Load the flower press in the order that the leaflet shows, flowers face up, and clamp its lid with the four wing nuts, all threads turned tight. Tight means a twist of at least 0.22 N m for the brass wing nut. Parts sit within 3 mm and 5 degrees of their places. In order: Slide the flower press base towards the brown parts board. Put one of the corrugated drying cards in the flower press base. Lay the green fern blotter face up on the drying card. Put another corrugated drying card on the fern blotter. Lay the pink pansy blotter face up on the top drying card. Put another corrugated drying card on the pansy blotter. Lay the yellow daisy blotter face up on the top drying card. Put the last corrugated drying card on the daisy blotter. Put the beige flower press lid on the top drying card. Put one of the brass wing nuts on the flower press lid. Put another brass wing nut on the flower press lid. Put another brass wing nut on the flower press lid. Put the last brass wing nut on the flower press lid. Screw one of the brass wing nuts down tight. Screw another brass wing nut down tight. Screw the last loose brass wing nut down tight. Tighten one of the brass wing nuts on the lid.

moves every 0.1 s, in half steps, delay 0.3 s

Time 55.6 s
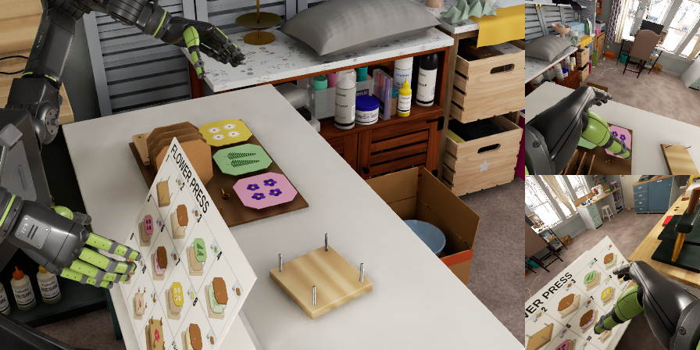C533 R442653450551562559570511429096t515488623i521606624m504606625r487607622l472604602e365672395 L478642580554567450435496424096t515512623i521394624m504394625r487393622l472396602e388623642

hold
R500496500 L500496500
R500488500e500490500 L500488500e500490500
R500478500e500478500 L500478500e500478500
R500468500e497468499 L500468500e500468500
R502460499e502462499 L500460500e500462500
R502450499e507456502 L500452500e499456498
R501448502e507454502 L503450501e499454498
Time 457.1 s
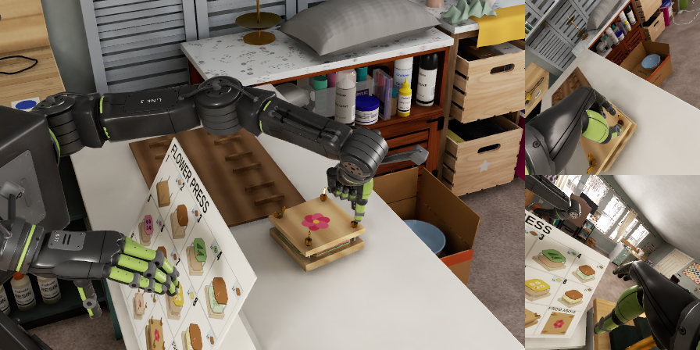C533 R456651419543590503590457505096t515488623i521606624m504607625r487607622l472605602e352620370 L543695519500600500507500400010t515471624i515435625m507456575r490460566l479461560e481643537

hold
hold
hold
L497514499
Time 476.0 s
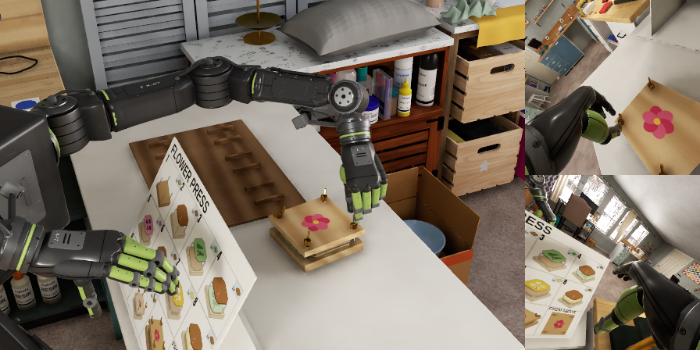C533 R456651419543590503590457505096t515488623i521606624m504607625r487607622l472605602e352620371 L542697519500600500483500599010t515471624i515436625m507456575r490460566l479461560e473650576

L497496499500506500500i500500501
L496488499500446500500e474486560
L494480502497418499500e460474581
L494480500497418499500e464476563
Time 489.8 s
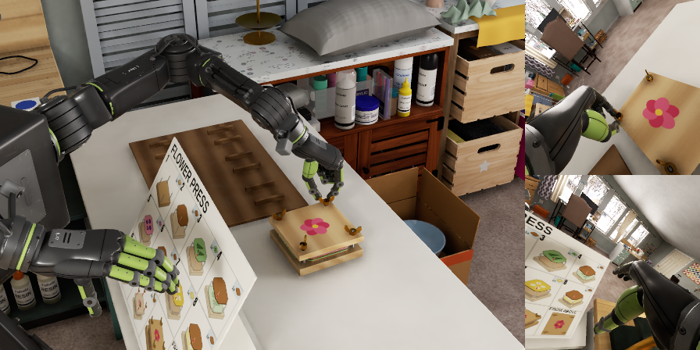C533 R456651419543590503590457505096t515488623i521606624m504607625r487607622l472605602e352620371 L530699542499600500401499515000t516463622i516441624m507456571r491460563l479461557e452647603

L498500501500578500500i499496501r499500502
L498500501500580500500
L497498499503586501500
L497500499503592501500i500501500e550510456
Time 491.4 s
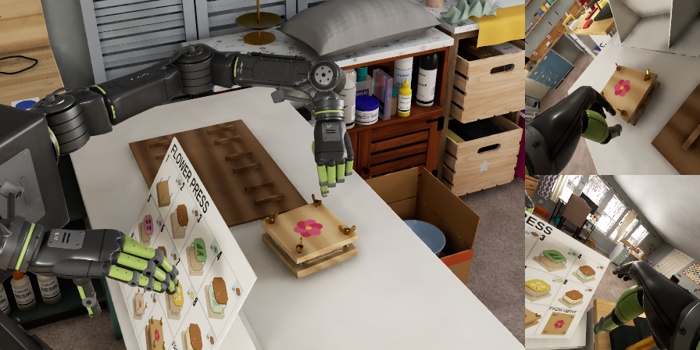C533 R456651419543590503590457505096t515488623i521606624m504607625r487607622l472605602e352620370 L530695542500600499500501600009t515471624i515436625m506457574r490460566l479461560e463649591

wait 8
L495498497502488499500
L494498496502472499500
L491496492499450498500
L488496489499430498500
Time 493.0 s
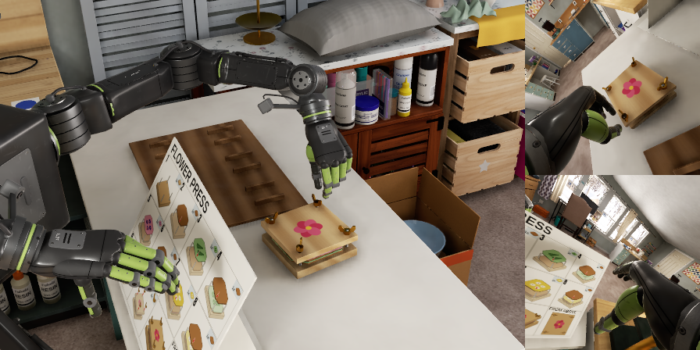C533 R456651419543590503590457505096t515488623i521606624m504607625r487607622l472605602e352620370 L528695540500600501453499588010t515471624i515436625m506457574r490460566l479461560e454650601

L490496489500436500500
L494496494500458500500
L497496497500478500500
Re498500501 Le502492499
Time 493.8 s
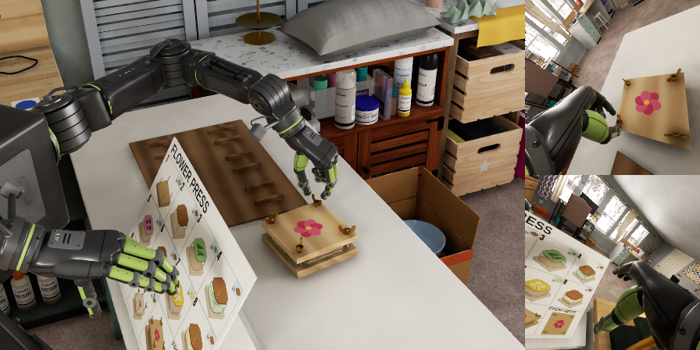C533 R456651419543590503590457505096t515488623i521606624m504607625r487607622l472605602e352620371 L526694538501600500409500541010t515471624i515436625m506457574r490460566l479461560e450650604

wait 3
L501500504
L503504508
L502516506
L499524503498506501500
L498518501500534500500
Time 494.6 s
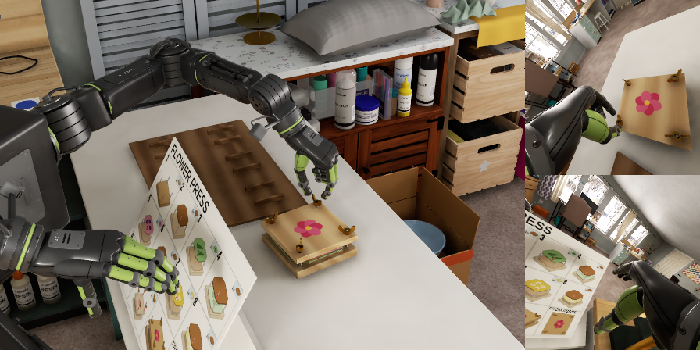C533 R456651419543590503590457505096t515488623i521606624m504607625r487607622l472605602e352620371 L526695538500600500409500541010t515471624i515436625m506457574r490460566l479461560e450650604

L498506501500562500500
L501500502500576500500
L501498502500580500500
L501498502500582500500
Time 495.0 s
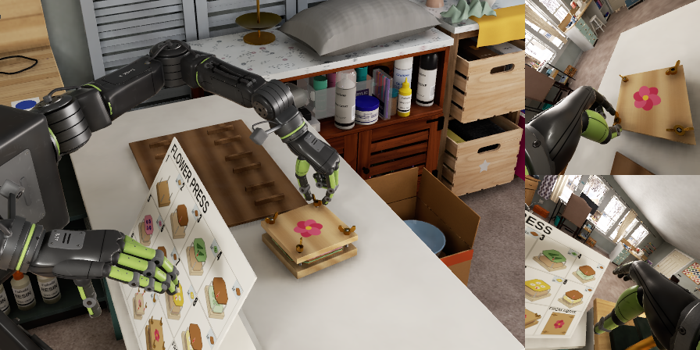C533 R456651419543590503590457505096t515488623i521606624m504607625r487607622l472605602e352620371 L526699539500600500417500556010t515471624i515435625m506457574r490460566l479461560e450651604

L501498502500588500500
L501498502500596500500t498500500e555492445
L500496500500602500500
L499496498501602502500
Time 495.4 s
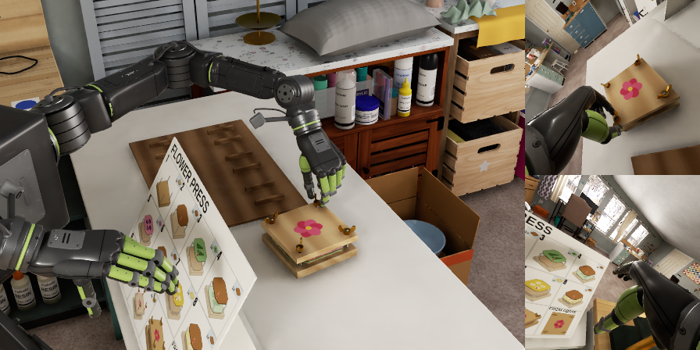C533 R456651419543590503590457505096t515488623i521606624m504607625r487607622l472605602e352620371 L526699539500600500472499596010t516471624i515435625m506457574r490460566l479461560e456650599

L497496499503602501500i500503500e566496402
L496494499502588499500
L496488499500514500500
L496484501500434500500i501504500e459494567
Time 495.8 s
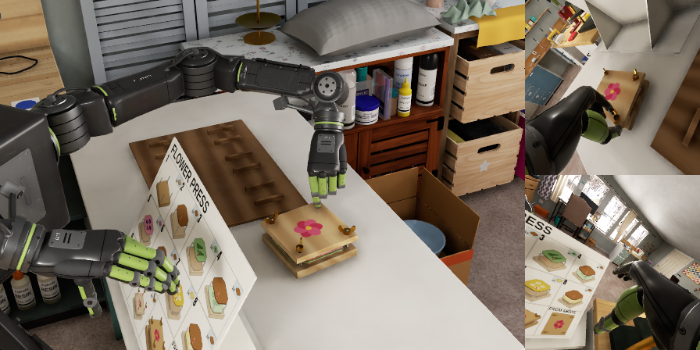C533 R456651419543590503590457505096t515488623i521606624m504607625r487607622l472605602e352620371 L527700539500600500536500593012t515472625i515433625m506457574r490460566l479461560e470649581

L495476504500394500500t500498500i500501500e431492601
L494476500499388498500e426496595
L497484497497394499500i500499500e433502576
L497492492497402499500t501500500
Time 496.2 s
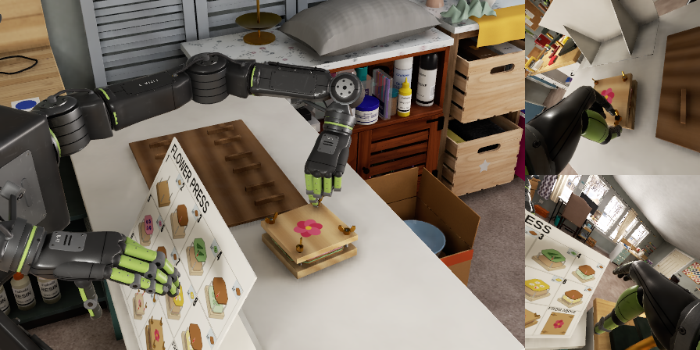C533 R456651419543590503590457505096t515488623i521606624m504607625r487607622l472605602e352620371 L527697539500600501530499595010t514472625i515436626m506457574r490460566l479461560e465648589

L497496492497408499500
L498496494499414498500
L499496496499416498500
L497496497499418498500
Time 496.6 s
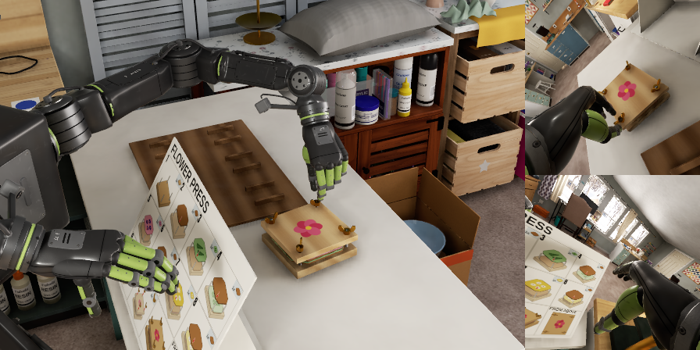C533 R456651419543590503590457505096t515488623i521606624m504607625r487607622l472605602e352620371 L526695539499600501456499590009t515471625i516436626m506457574r490460566l479461560e453649602

L497496497499418498500
L499496496500414500500
L501498497500408500500e531480473
L501498497500400500500
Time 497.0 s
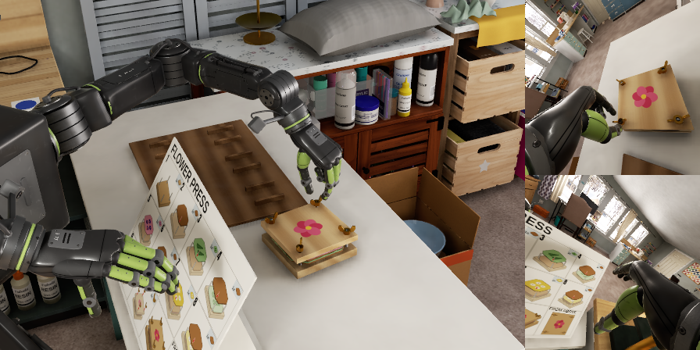C533 R456651419543590503590457505096t515488623i521606624m504607625r487607622l472605602e352620371 L526695539500600500408500540009t515471625i516436626m506457574r490460566l479461560e450650604

L501496497502394499500
L502496499502388499500
L503496501502386499500e564470415
L500498500503394501500
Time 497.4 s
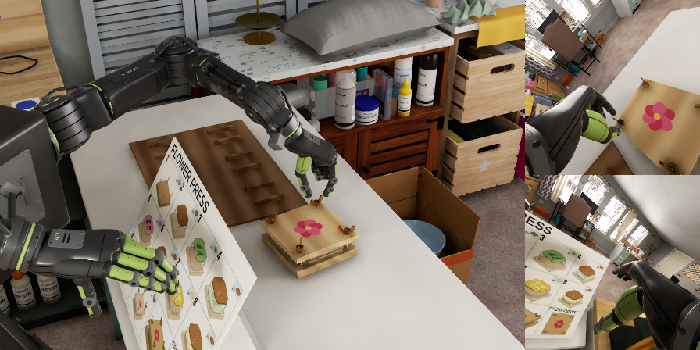C533 R456651419543590503590457505096t515488623i521606624m504607625r487607622l472605602e352620371 L526695539500600499402500479009t515471625i516436626m506457574r490460566l479461560e459646596

L498496501503434501500
L496498499503476501500
L496498501
hold
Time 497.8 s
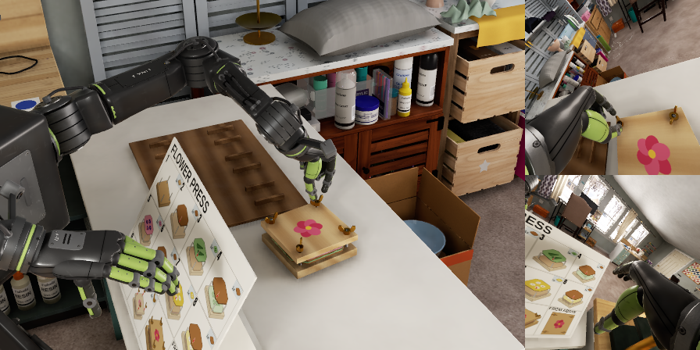C533 R456651419543590503590457505096t515488623i521606624m504607625r487607622l472605602e352620371 L527695538500600500447500415009t515471625i516436626m506457574r490460566l479461560e470641581

hold
hold
hold
hold
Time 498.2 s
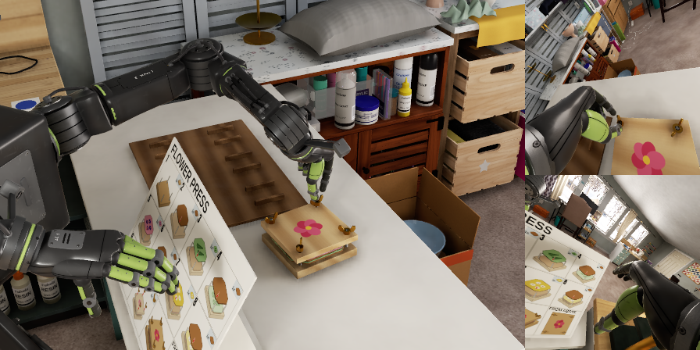C533 R456651419543590503590457505096t515488623i521606624m504607625r487607622l472605602e352620371 L527695539500600500448500414009t515471625i516436626m506457574r490460566l479461560e470641580

L496498501500496500500
L494498502498476501500
L492502503497458499500
L494514500500468500500
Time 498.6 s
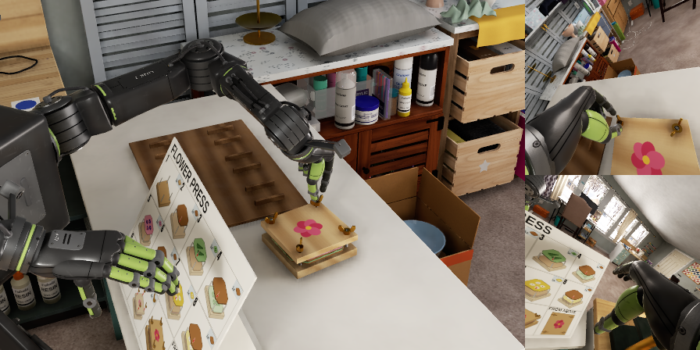C533 R456651419543590503590457505096t515488623i521606624m504607625r487607622l472605602e352620371 L527695539500600500451500413009t515471625i516436626m506457574r490460566l479461560e470641580

L496524499500496500500
L496520501500548500500
L496508501500594500500e459506571
L496500499498614501500e444510584
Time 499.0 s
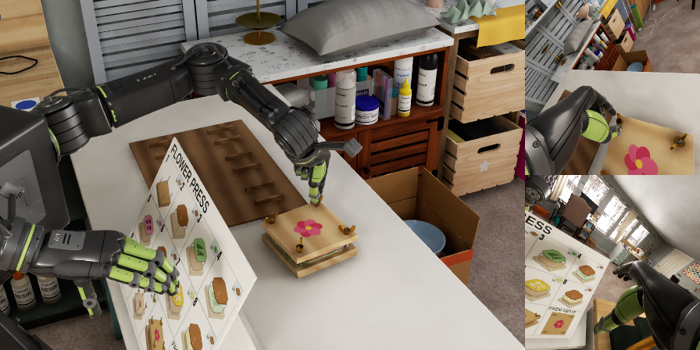C533 R456651419543590503590457505096t515488623i521606624m504607625r487607622l472605602e352620371 L526699539500600500462500408010t515471625i516435626m506457574r490460566l479461560e472643577

L496500499498616501500
L496500499498616501500t498500499i499501499
L496498499497612499500
L496498499497602497500
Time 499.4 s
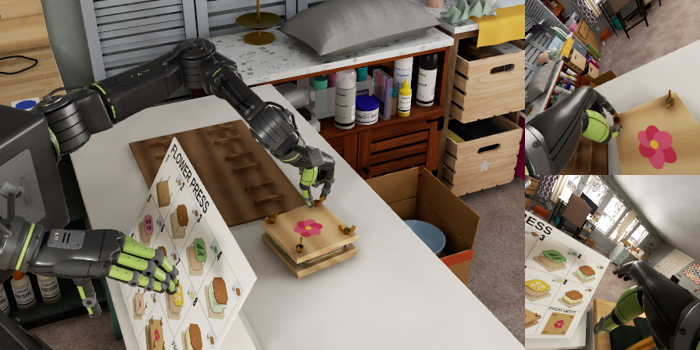C533 R456651419543590503590457505096t515488623i521606624m504607625r487607622l472605602e352620371 L526700539499600500411499455010t516471625i515435626m506457574r490460566l479461560e461646593

L497496499497592499500
L498496501497586499500
L498498501497582499500i500503499
L498498501499580498500
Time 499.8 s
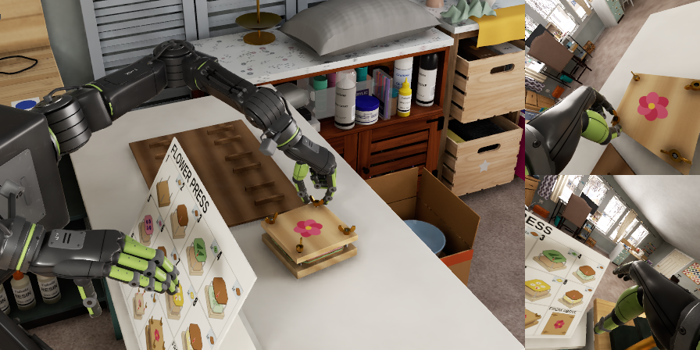C533 R456651419543590503590457505096t515488623i521606624m504607625r487607622l472605602e352620371 L525700539499600500405499530011t515471624i515434626m506457574r490460566l479461560e451650604

L498498501499580498500
L498496501500584500500i500503499e526490476
L498496501500586500500t500500501
L498496501502594499500i500504500
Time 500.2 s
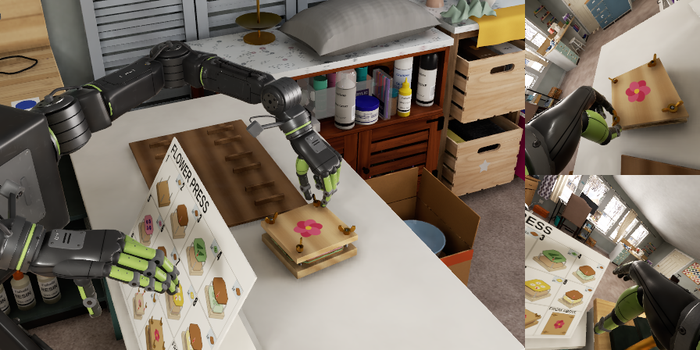C533 R456651419543590503590457505096t515488623i521606624m504607625r487607622l472605602e352620371 L525700539499600500438500579011t515471624i515434625m506457574r490460566l479461560e451651604

L498498501502606499500
L497492499499564498500
L496486499498476501500i501505499
L494480502500418500500t500499499
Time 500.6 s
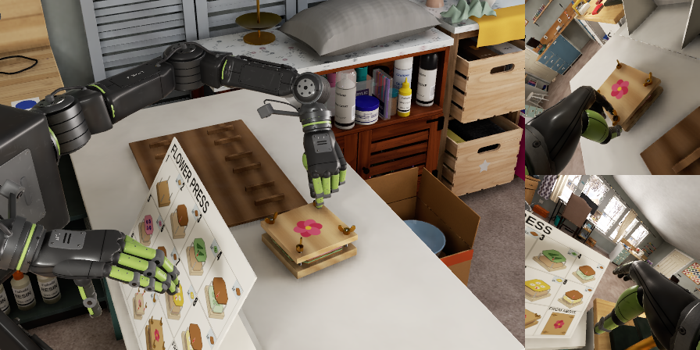C533 R456651419543590503590457505096t515488623i521606624m504607625r487607622l472605602e352620371 L526700539500600500511500599011t515472625i515435626m506457574r490460566l479461560e462649593

L494476500499404498500
L497478497499408498500
L500486494499412498500i499499500
L500494494499416498500i499497500
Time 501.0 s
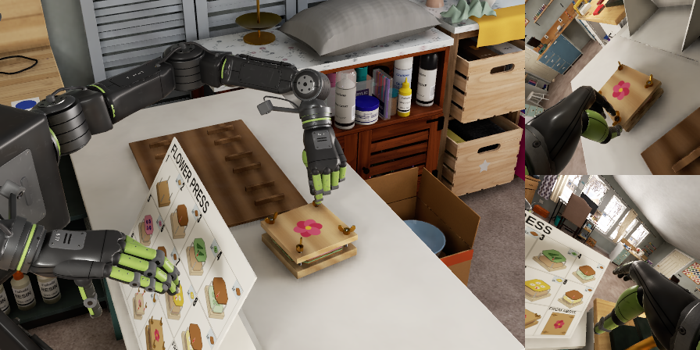C533 R456651419543590503590457505096t515488623i521606624m504607625r487607622l472605602e352620371 L525696540499600500458500591008t515471624i516438625m506457574r490460566l479461560e455650600

L498496494498418501500
L499496496498416501500
L499496498500414500500
L499496496502408499500e529482473
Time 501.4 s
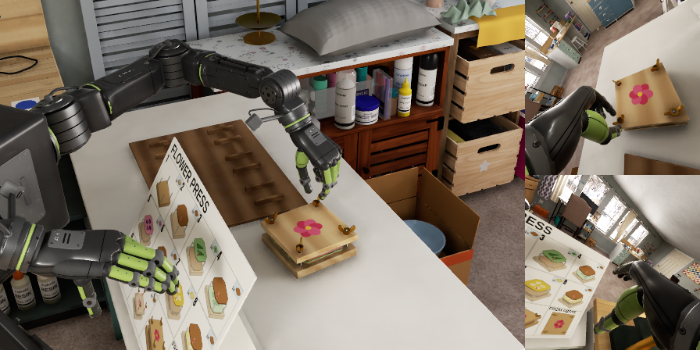C533 R456651419543590503590457505096t515488623i521606624m504607625r487607622l472605602e352620371 L525695539499600500413499549009t515471624i515436625m506457574r490460566l479461560e449651605

L499496496502400499500
L502496499502392499500
L502498499501388502500e566470427
L502498499503388501500
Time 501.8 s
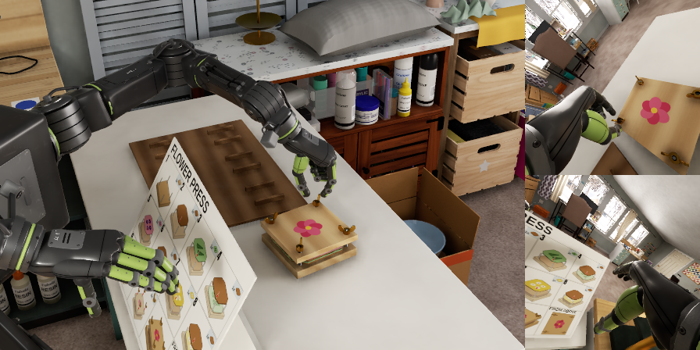C533 R456651419543590503590457505096t515488623i521606624m504607625r487607622l472605602e352620371 L526695539500600499402500480010t515471624i515436625m506457574r490460566l479461560e455648600

L500496500503386501500e561476412
L498498501503386501500e554482410
L498496501503388501500e543470409
L496498501503416501500e529470429
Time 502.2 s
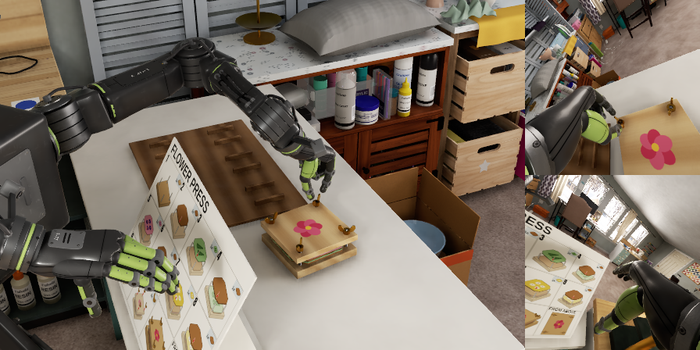C533 R456651419543590503590457505096t515488623i521606624m504607625r487607622l472605602e352620371 L526695539500600499449499414010t515471624i515436625m506457574r490460566l479461560e468643584

L498494501500460500500
hold
hold
hold
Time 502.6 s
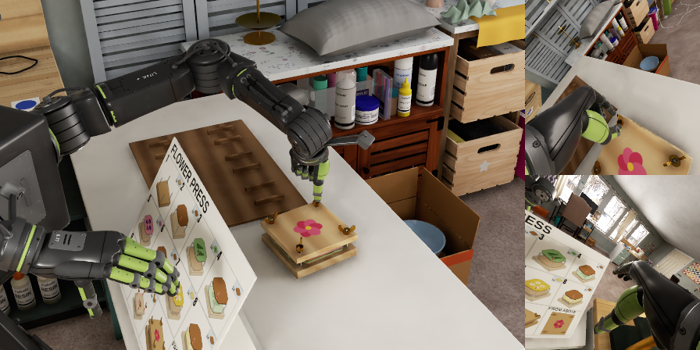C533 R456651419543590503590457505096t515488623i521606624m504607625r487607622l472605602e352620371 L526695539500600500494500400010t515471624i515436625m506457574r490460566l479461560e474638571

hold
hold
hold
hold
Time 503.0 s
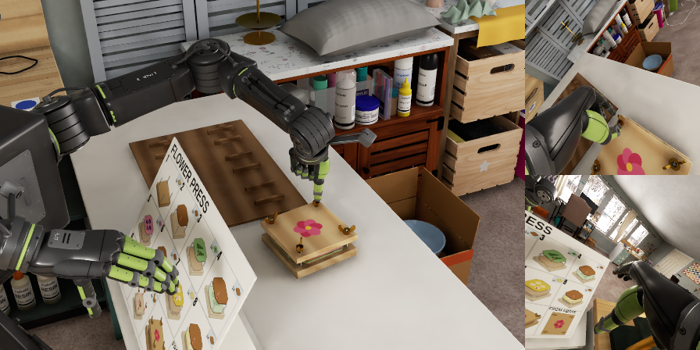C533 R456651419543590503590457505096t515488623i521606624m504607625r487607622l472605602e352620371 L526695539500600499495499400010t515471624i515436625m506457574r490460566l479461560e474638571

hold
L498498501500498500500
L496498499502486499500e505490484
L493502498502474499500e507488477
L496512499502480499500
L498524501500500500500
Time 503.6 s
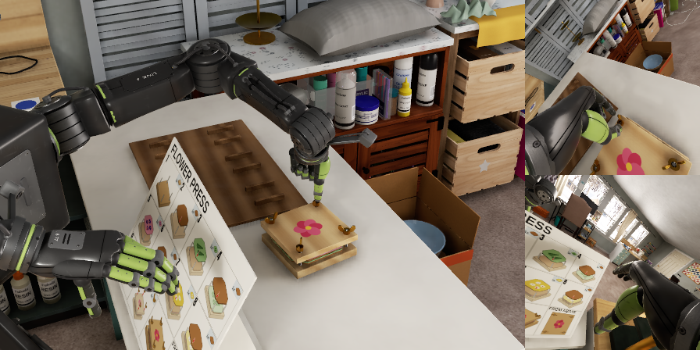C533 R456651419543590503590457505096t515488623i521606624m504607625r487607622l472605602e352620371 L526695539500600500499500400010t515471624i515436625m506457574r490460566l479461560e474637570

L498520501500548500500e488496527
L496508499499592503500e472496562
L495500497499612503500
L496500499498616501500
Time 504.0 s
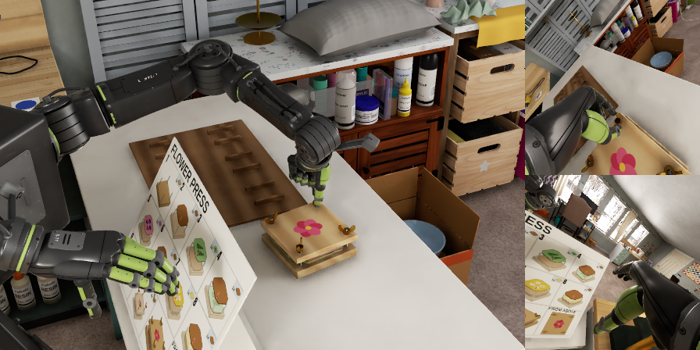C533 R456651419543590503590457505096t515488623i521606624m504607625r487607622l472605602e352620371 L526699539500600501493501400010t515471624i515436625m506457574r490460566l479461560e474637570

L496500499500618500500i500500501
L495500497500616500500t499500501
L495500497498612501500i500501500
L496498499497608499500
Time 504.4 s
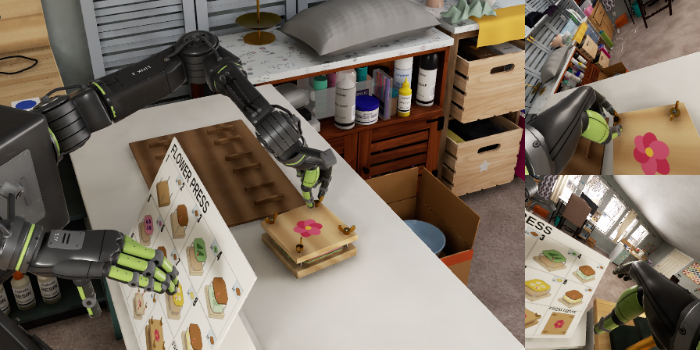C533 R456651419543590503590457505096t515488623i521606624m504607625r487607622l472605602e352620371 L525699539499600501415500448011t516471624i515434626m506457574r490460566l479461560e464640588

L496498499497600499500i501503499
L497498499498590501500t500500499
L498498501500584500500i501504499
L498498501499582498500
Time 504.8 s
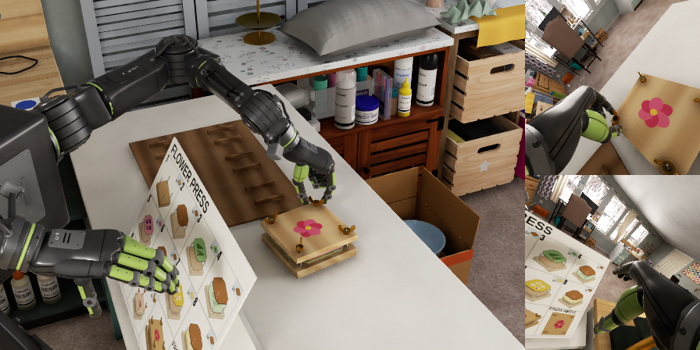C533 R456651419543590503590457505096t515488623i521606624m504607625r487607622l472605602e352620371 L525699539499600501402499522011t515471625i515433626m506457574r490460566l479461560e452648602

L498498501499580498500
L499498503500580500500i500503499
L499496503500582500500
L498496501500582500500i500504500
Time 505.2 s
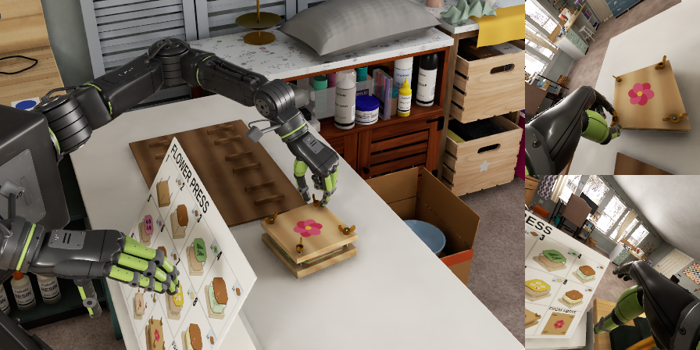C533 R456651419543590503590457505096t515488623i521606624m504607625r487607622l472605602e352620371 L525700539500600501432500574010t515471624i515435625m506457574r490460566l479461560e450650604

L498496501500588500500e547504459
L498498501503602501500
L496496499501578502500
L496488499500496500500i501504499
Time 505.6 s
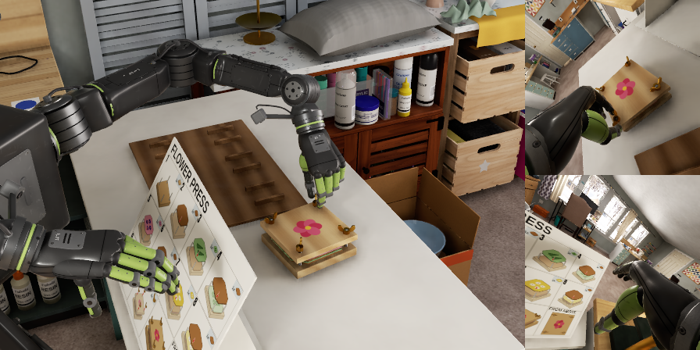C533 R456651419543590503590457505096t515488623i521606624m504607625r487607622l472605602e352620371 L525699539500600500490500599011t515472624i515434626m506457574r490460566l479461560e457649598

L494482502499424498500
L494476500499404498500i500502499
L495476497499406498500i500501499
L498484494499412498500i500499499
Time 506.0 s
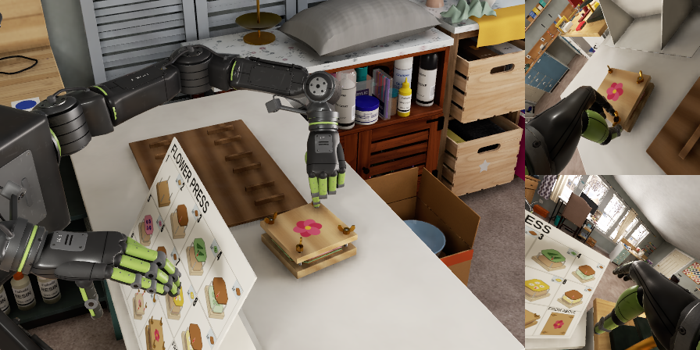C533 R456651419543590503590457505096t515488623i521606624m504607625r487607622l472605602e352620371 L525698540499600501478499597009t515472624i516437625m506457574r490460566l479461560e458650597

L500492494499416498500i500497500
L498496494499416498500i499497501
L498496494499416498500
L499496496499414498500
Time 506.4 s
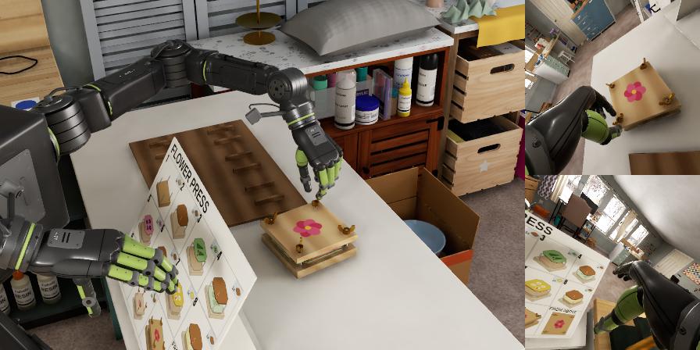C533 R456651419543590503590457505096t515488623i521606624m504607625r487607622l472605602e352620371 L525695539499600501428499570009t515471624i516437624m506457574r490460566l479461560e450651604

L499496496500410500500e526484476
L499496498500402500500
L502496499502394499500
L501498497502390499500e568472426
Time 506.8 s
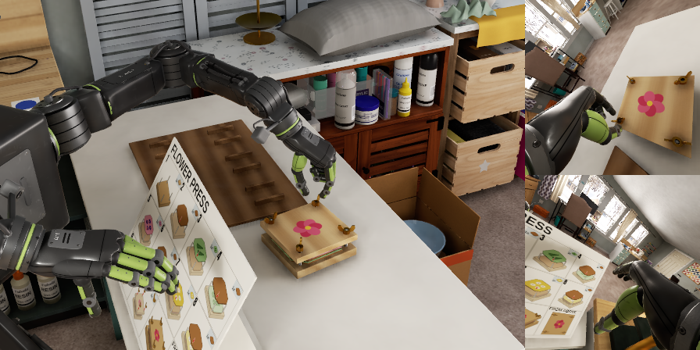C533 R456651419543590503590457505096t515488623i521606624m504607625r487607622l472605602e352620371 L525695539499600500401499513010t515471624i515435625m506457574r490460566l479461560e452650603

L501496497502386499500
L500496500502386499500e563472411
L500498500503386501500
L500498500503388501500e547476408
